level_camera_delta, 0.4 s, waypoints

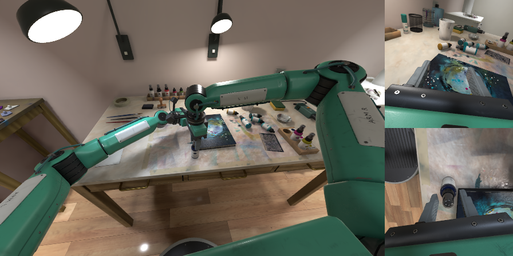R 12 407 370, 0 100 0, -33 0 94, 42. L 34 405 577, 88 18 44, 45 0 -89, 72. Base. Camera 496, 0 66 75, 100 0 0

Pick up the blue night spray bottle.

R499506500500500500500 L500500500499499499500 B500500500
